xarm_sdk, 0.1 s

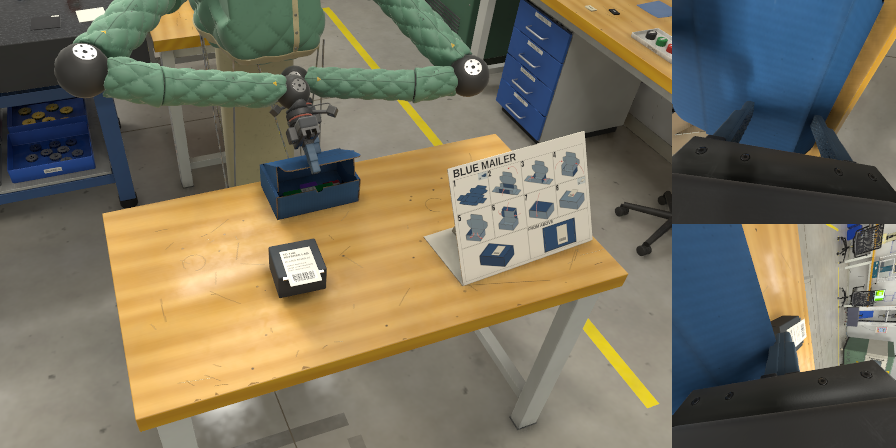R 700 -89 195, 80 0 -60, 60 0 80, 0. L 517 -25 101, 71 0 -70, -70 0 -71, 80. Base. Camera 1864 -550 1177, -67 30 -68, 38 92 4
right.set_servo_cartesian([700.3, -88.9, 194.5, 127.1, 0.0, 89.9])
right.set_gripper_position(0)
left.set_servo_cartesian([517.2, -25.1, 100.9, -134.6, 0.1, -90.1])
left.set_gripper_position(621)
base.move(0.0, 0.0, 0.0)

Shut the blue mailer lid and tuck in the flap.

right.set_servo_cartesian([700.1, -88.6, 171.0, 132.6, 0.0, 90.2])
left.set_servo_cartesian([518.6, -25.0, 100.8, -134.5, 0.1, -90.0])
left.set_gripper_position(618)
base.move(-0.1, 0.0, 0.0)
